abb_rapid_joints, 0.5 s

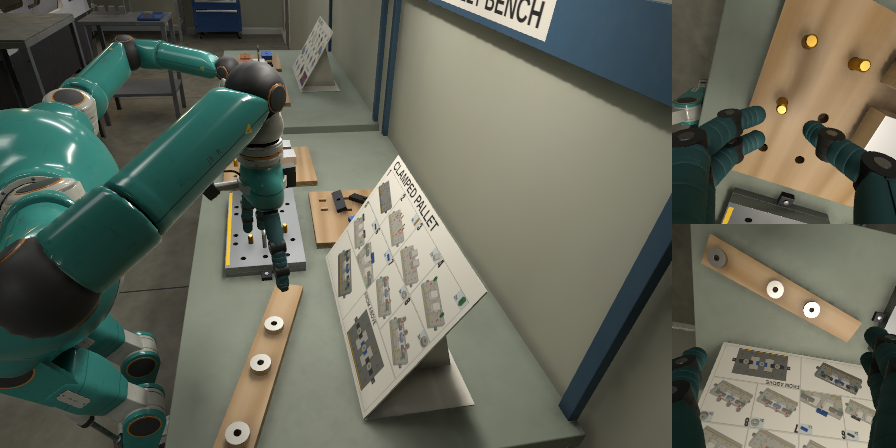R joints 120 110 -68 111 117 -110 -56, 361 -408 260, 0 0 -100, 0 100 0, 126, tips 0 -75 146, 12 74 147, -12 74 147. L joints 103 92 -77 108 -78 85 45, 468 350 84, -1 0 -100, 100 10 -1, 31, tips 0 24 146, 12 -23 147, -12 -23 147. Torso joints 417. Base. Camera 235 -921 663, 35 75 -56, 92 -40 3
T_ROB_R: MoveAbsJ [120.0,110.5,-67.8,111.3,116.8,-110.4,-56.3], vmax, fine, tool0;
T_ROB_R: g_MoveTo 126.1;
T_ROB_R: Set_thumb [0.0,-74.9,145.6];
T_ROB_R: Set_index [11.5,73.7,146.7];
T_ROB_R: Set_middle [-11.5,73.7,146.7];
T_ROB_L: MoveAbsJ [102.5,91.5,-77.2,107.8,-78.3,85.1,45.1], vmax, fine, tool0;
T_ROB_L: g_MoveTo 30.7;
T_ROB_L: Set_thumb [0.0,24.5,145.9];
T_ROB_L: Set_index [11.5,-23.1,146.9];
T_ROB_L: Set_middle [-11.5,-23.4,146.7];
Set_torso [416.9];
Set_base [0.0,0.0,0.0];

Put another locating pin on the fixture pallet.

T_ROB_R: MoveAbsJ [120.0,110.4,-67.8,111.3,116.7,-110.5,-56.2], vmax, fine, tool0;
T_ROB_R: Set_index [11.5,73.6,146.8];
T_ROB_R: Set_middle [-11.5,73.6,146.8];
T_ROB_L: MoveAbsJ [100.5,91.6,-77.9,108.2,-80.0,82.8,45.5], vmax, fine, tool0;
T_ROB_L: g_MoveTo 20.0;
T_ROB_L: Set_thumb [0.0,18.5,145.9];
T_ROB_L: Set_index [11.5,-17.1,146.9];
T_ROB_L: Set_middle [-11.5,-18.4,146.7];
